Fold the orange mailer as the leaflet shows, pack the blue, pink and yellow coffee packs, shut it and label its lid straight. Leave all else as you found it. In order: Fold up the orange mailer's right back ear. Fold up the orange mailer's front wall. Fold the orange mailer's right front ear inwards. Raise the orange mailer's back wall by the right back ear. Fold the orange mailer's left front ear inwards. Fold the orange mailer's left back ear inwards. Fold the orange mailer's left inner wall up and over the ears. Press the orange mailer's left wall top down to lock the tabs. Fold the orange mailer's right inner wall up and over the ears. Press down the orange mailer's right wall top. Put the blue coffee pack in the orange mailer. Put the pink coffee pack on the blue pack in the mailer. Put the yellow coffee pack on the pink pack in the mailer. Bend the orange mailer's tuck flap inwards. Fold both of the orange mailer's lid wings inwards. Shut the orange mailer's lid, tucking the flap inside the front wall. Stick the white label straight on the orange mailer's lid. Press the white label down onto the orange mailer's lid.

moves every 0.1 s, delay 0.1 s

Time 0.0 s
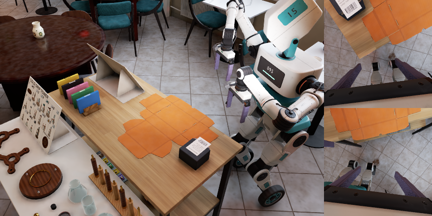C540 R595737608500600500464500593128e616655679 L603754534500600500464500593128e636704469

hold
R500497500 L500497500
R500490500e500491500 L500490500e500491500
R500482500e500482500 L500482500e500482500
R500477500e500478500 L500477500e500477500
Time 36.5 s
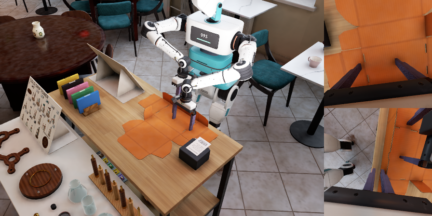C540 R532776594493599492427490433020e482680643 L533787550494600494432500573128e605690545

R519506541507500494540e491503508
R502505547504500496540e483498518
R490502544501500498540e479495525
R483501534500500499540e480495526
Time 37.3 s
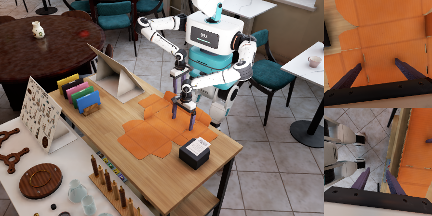C540 R530778622501600499426500432060e471680656 L533787550494600494432500573128e605690545

R495500503
R498500501
hold
hold
hold
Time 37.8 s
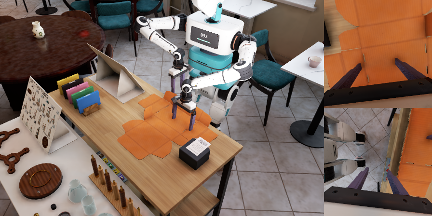C540 R528777623500600500426500432070e470679659 L533787550494600494432500573128e605690545

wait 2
R485501492
R472501484500499500500
R471501477500498500500
R476501471
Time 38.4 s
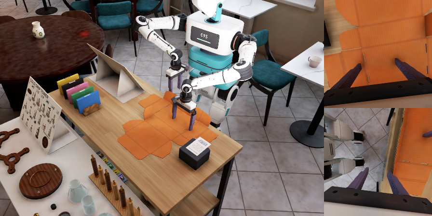C540 R523777620501600500427500432070e468680662 L533787550494600494432500573128e604690545

R487501466e506501488
R499501464e511501480
R512500465e516504473
R519501468e519504471
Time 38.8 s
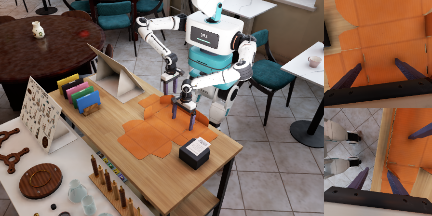C540 R516777607500600500427500431070e470681658 L533787550494600494432500573128e605690545

R517501465e520504472
R511501466
R505500479
R501501493
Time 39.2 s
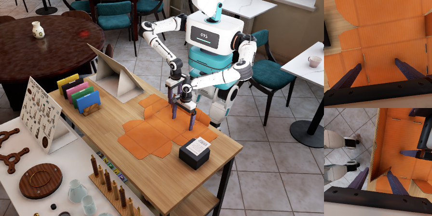C540 R523777592500600500427500431070e479683646 L533787550494600494432500573128e604690545

hold
R499501499500500499490
R499501500500500499490
R499501500500500500490
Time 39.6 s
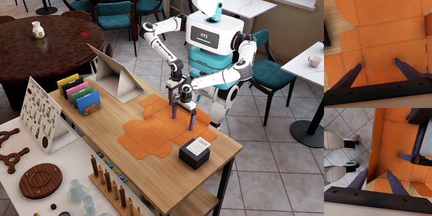C540 R524777591501600500428500431070e479683645 L533787550494600494432500573128e604690545

hold
R500501499500500500490
R499501499500500500490
R499501499500500500490
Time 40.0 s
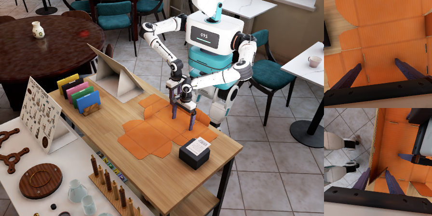C540 R524777591501600500428500431055e479683645 L533787550494600494432500573128e604690545

R499501499500500500490
R499501499500500500490
R499501499500500500490
R499501499500500500490
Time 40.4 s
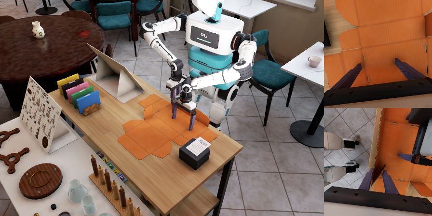C540 R524777591501600499428500431031e479683645 L533787550494600494432500573128e604690545

R499501499500500500490
R499501499501500500490
R499501499501500500490
R500501499500500500492
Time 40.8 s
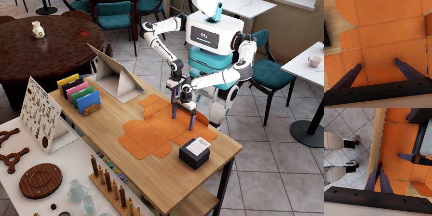C540 R524777591500600500428500431012e479683645 L533787550494600494432500573128e604690545

R500501499500500499494
R499501499500500499495
R499501499500500500495
R500501499500499500526
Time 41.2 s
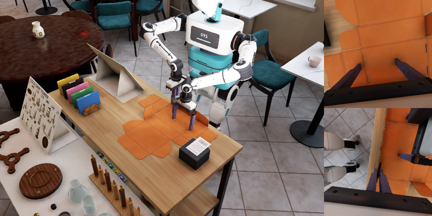C540 R524777591501600500427500431009e479684645 L533787550494600494432500573128e604690545

hold
hold
hold
hold
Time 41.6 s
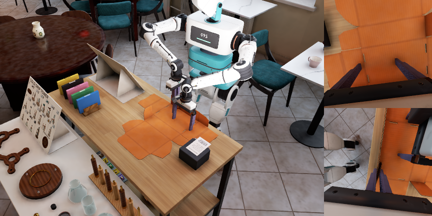C540 R524777591500600500427500431033e479684645 L533787550494600494432500573128e604690545

hold
hold
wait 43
R499497499
R499478499
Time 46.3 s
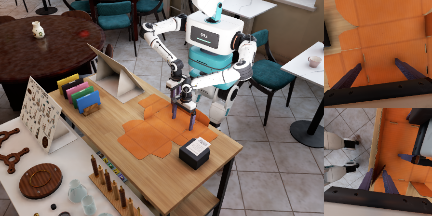C540 R524777591500600500428500431036e479684645 L533787550494600494432500573128e604690545

R496459500500500500540
R481464506500500500540e489478519
R464480511500500500540e482485528
R455492505501500500540
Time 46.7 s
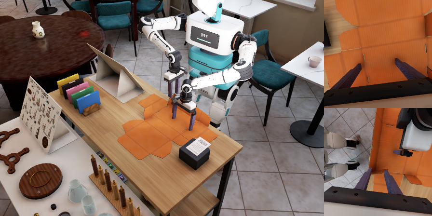C540 R518764592500600499428499431059e477676650 L533787550494600494432500573128e604690545

R454497495501500500540
R456502484500500501540
R458506476499500501540
R460508474499500502540e503510492
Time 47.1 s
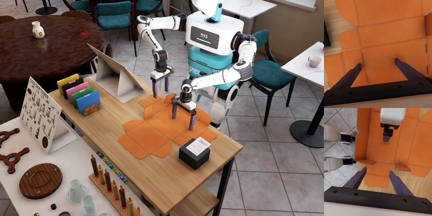C540 R499763589500600499428499431097e471677658 L533787550494600494432500573128e605690545

R461510473499500502521e506507490
R463516475498500502500
R468523478
R481527487
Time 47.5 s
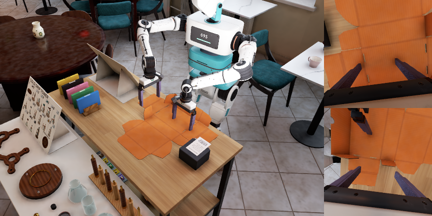C540 R482768579498600497428497431128e473682653 L533787550494600494432500573128e605690545

R494527494
R499524498
R499520499
R499513499
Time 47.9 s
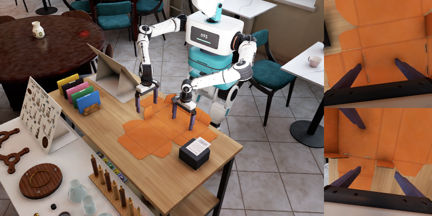C540 R479778576498600497428496431128e475690650 L533787550494600494432500573128e605690545

R499507499
R499503499
hold
R500501499
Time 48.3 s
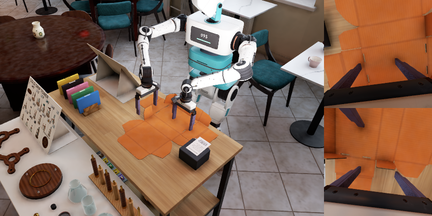C540 R479781576497600497428496431128e475692650 L533787550494600494432500573128e605690545

hold
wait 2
R511500487
R521500477e518500480
R520500486
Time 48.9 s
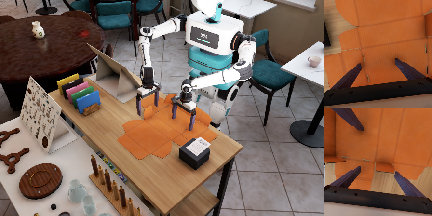C540 R482781573498600496428496431128e476692648 L533787550494600494432500573128e605690545

R512499501
R507495506
R506490506501500498500
R509487507504500496500
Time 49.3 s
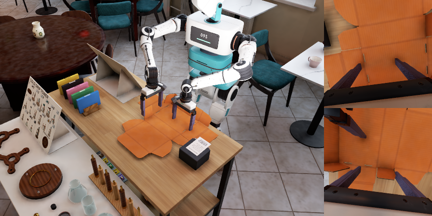C540 R487779572497600496428495431128e478690645 L533787550494600494432500573128e605690545

R511484510507500494500
R513483512509500491500
R516484514510500489500
R518486516511499489500
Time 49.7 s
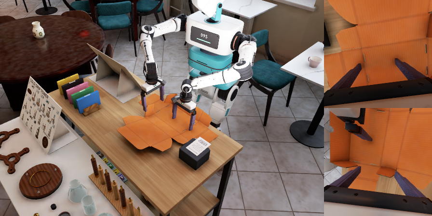C540 R490770575506600504427507432128e478688646 L533787550494600495433500574128e604690545

R520488517510499490500
R521495518507499493500e498498503
R521503520e494497506
R520508520
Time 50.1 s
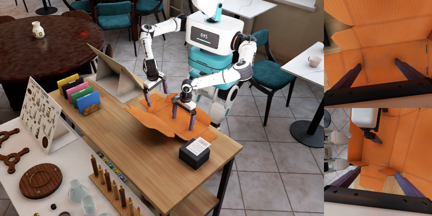C540 R497764581514598512429519432128e478686646 L533787550495600495433500574128e605690545

R518512518
R515515516
R512517513504500496485
R507520509500500501500
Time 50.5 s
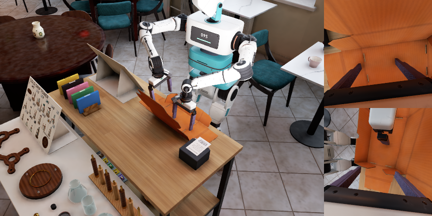C540 R504765587513599511429517432127e475684650 L533787550494600494433500574128e604690545

R502522505496500505473
R499519501498499502500
R496512498501499499488
R495513497
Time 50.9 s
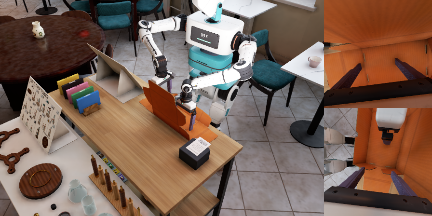C540 R504768588506600504428507431089e473683652 L533787550494600494433500574128e605690545

R494512496501500500479e502503497
R493513495499500501500e501502498
R494511496498500502484
R495513497497500503500
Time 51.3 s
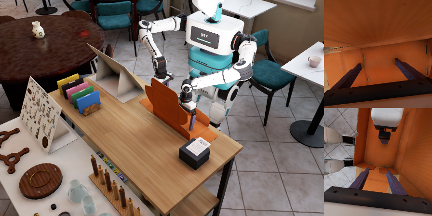C540 R502769586504600502428504431055e474683652 L533787550494600494433500574128e604690545

R499512499498500502500
hold
R499512501
hold
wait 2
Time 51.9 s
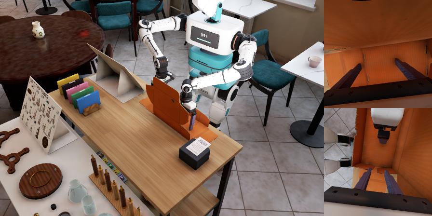C540 R502770586500600499427500431049e473682652 L533787550494600494433500574128e604690545

R499512501501499500500 L503486498e496485502
L505459498497501496460
R499512501501500499500 L512443500499510499460
L524448503502520500460
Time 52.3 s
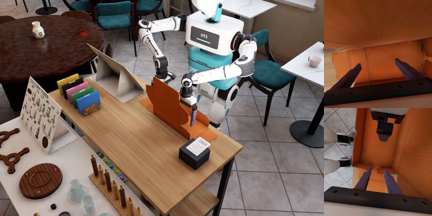C540 R502770585500600499428499431049e473682653 L535775550496600493435503576128e605684545

L529467503502528500460
L530485504501534498470e533493497
L531497505500536497500e527495499
L532501506500536497500
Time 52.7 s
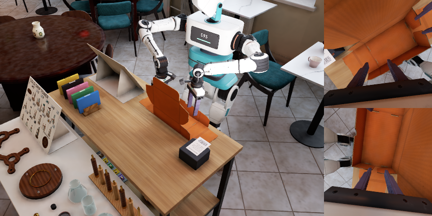C540 R502770585500600499427499431049e473682653 L549763552495600497481502598070e625677543

L533502507501536497500
L533502506501535497500
L533502506500535498500
L533502506500536498500e530503504
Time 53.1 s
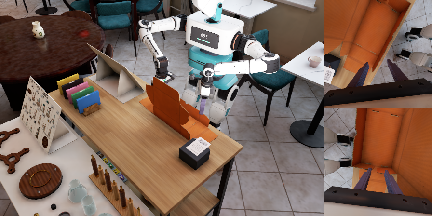C540 R502770585500600499427499431049e473682653 L564763555496600499535502594070e639679543

L531505505500536497500e526503504
L527509504500533497500e520504504
L518520502500521498500
L510530499501509499500
